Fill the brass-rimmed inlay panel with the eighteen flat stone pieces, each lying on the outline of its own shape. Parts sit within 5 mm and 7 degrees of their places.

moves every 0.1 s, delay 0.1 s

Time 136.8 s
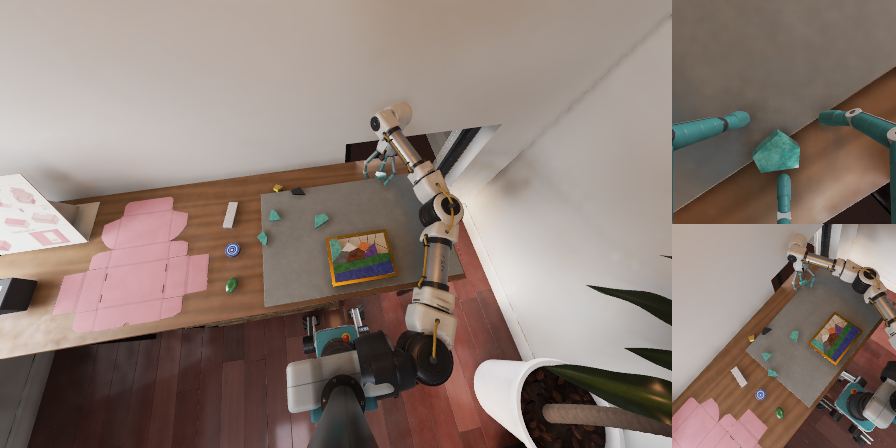C567 R545714400493598484442509581084t500452699i542524699m458524700e575651322

R497499485
R497498485
R497497486
R498494488e508497497
R498493491m502499499
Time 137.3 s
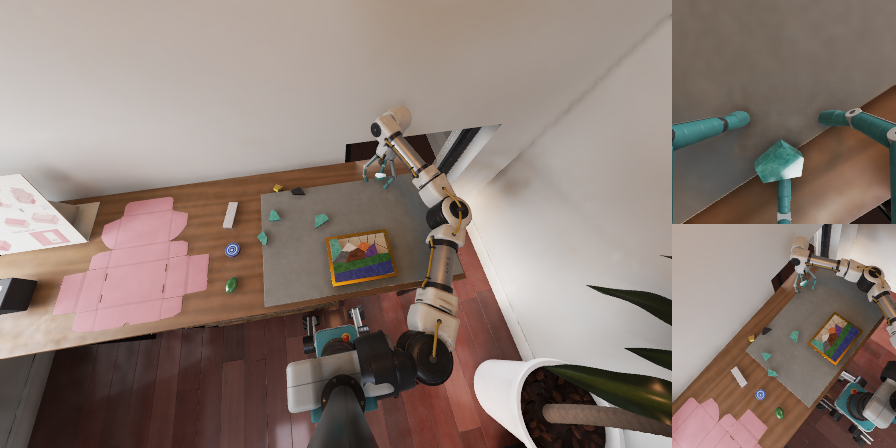C567 R544714396493599485442508581085t500452699i542524699m457525700e581652320

R499489495
R499485499
R500483501501499500500t500506500i495497500m504498500
R501483502503499499500t500511500i490495500m509495500
R503487502506498497500t500512500i490494500m510494500
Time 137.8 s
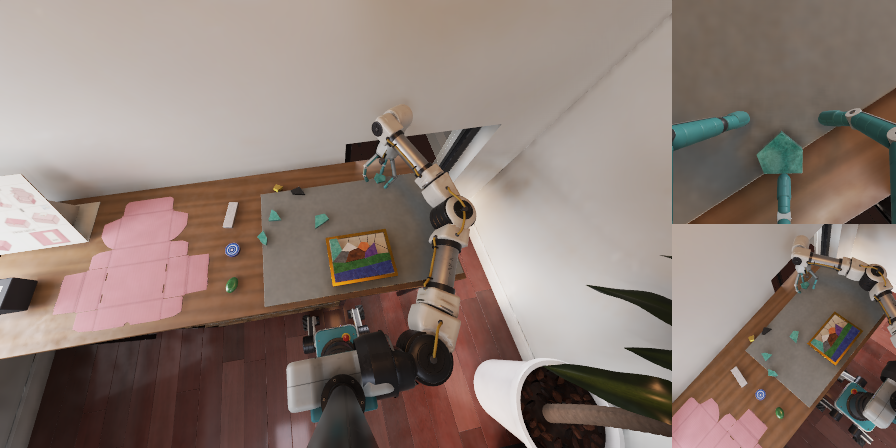C567 R544710395493599485442508581078t500455699i539523699m461523699e581649320

R505491503511497495500t500510500i490495500m510494500
R505494503512496495500t500504500i495497500m505497500
R505496503511496495500i499500500m500500501
R503498502508497497500t500502500i498499500m502499500
R502499501505498498500t500509498i490494498m510494498
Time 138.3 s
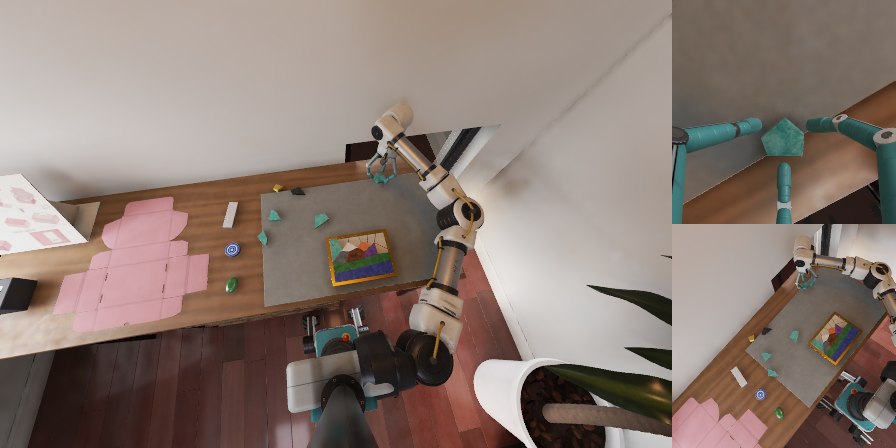C567 R546707398499600497439502579056t500466699i529517699m470517700e587649317

Rt500502500i499499500m502499500
hold
Rt500496501
hold
hold
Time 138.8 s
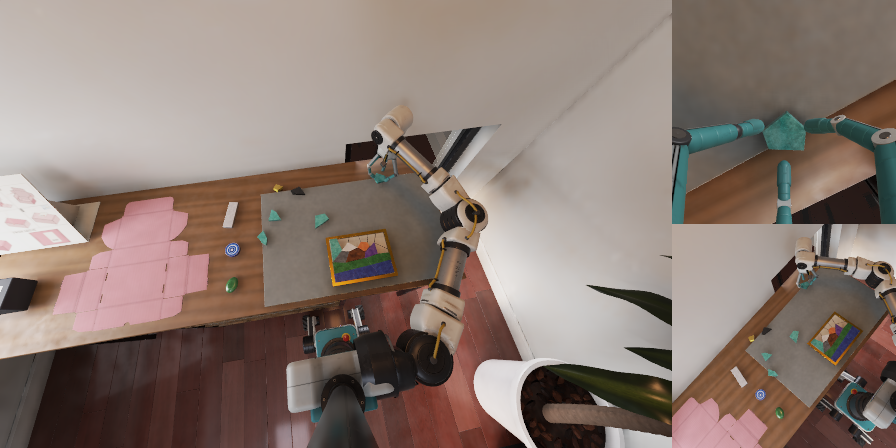C567 R547707398500600500438500578051t500468699i528516699m473516700e588649317

hold
R499498498
R498498498
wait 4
R498506500
R497513501500501500500t500502500i498499500m502499500
R497517501t500504499i495497499m505497499
R498515500t500502500i499499500m502499500
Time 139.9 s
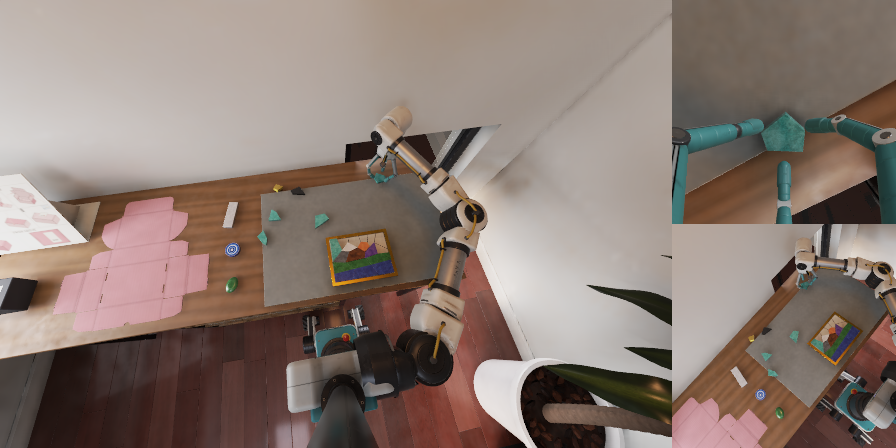C567 R546710399500600500438500578049t500469699i527516699m473515699e588651317

R499510499t500504500i497498500m504498500
Ri497498501m503498501
Rt500504500m504498500
Rt500499500i496498500m499500500
Rt500502500m504497499
